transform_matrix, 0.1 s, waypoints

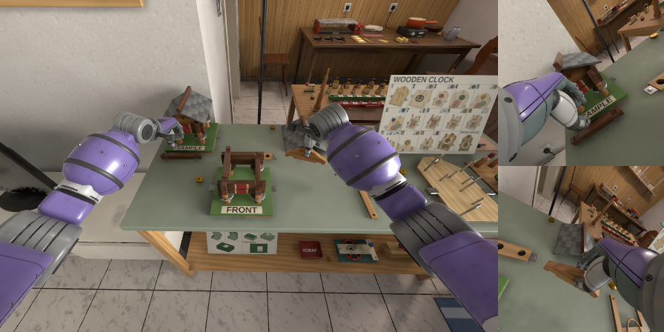R 628 -207 99, 0 0 -100, 95 -32 0, 11, tips 15 34 124, 24 59 125, 6 59 125, -10 43 56. L 680 266 102, 23 -1 -97, -97 7 -23, 28, tips 15 -25 125, 24 -68 125, 7 -68 125, -10 -40 66. Base. Head 0 48. Camera 149 0 552, 67 0 -74, 0 -100 0
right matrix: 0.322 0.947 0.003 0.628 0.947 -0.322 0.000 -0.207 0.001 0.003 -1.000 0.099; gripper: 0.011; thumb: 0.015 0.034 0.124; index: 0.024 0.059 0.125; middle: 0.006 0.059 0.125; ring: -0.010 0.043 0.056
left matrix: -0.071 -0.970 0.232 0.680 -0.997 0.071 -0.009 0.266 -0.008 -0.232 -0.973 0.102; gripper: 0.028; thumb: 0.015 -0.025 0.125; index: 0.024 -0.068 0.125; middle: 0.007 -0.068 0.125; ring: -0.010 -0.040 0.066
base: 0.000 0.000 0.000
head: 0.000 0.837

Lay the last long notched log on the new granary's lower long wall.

right matrix: 0.322 0.947 0.003 0.628 0.947 -0.322 0.000 -0.207 0.001 0.003 -1.000 0.098; gripper: 0.000; thumb: 0.018 0.056 0.116; index: 0.022 0.048 0.121; middle: 0.005 0.050 0.120
left matrix: 0.013 -0.971 0.239 0.687 -1.000 -0.012 0.007 0.276 -0.004 -0.239 -0.971 0.082; ring: -0.010 -0.041 0.065
head: -0.016 0.826
